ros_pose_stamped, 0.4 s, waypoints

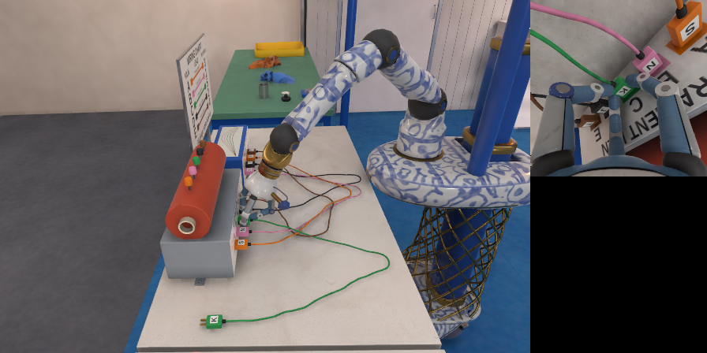R 625 305 901, 44 3 -90, 88 18 44, 19, tips 0 -16 136, 23 7 146, -13 -1 142. Base. Camera 541 1115 1500, 3 -86 -50, -100 -1 -4
pose: {position: {x: 0.6249, y: 0.3052, z: 0.9008}, orientation: {x: 0.621, y: 0.751, z: 0.157, w: 0.162}}
gripper: {position: 0.0193}
thumb: {thumb_x: 0.0000, thumb_y: -0.0162, thumb_z: 0.1355}
index: {index_x: 0.0229, index_y: 0.0067, index_z: 0.1459}
middle: {middle_x: -0.0129, middle_y: -0.0008, middle_z: 0.1423}
base: {forward: 0.0000, left: 0.0000, turn_left: 0.000}

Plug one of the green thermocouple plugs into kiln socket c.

pose: {position: {x: 0.6216, y: 0.3048, z: 0.9004}, orientation: {x: 0.607, y: 0.759, z: 0.165, w: 0.167}}
gripper: {position: 0.0031}
thumb: {thumb_x: 0.0000, thumb_y: -0.0113, thumb_z: 0.1339}
index: {index_x: 0.0075, index_y: 0.0074, index_z: 0.1412}
middle: {middle_x: 0.0029, middle_y: -0.0025, middle_z: 0.1335}
base: {forward: 0.0001, left: -0.0001, turn_left: 0.000}
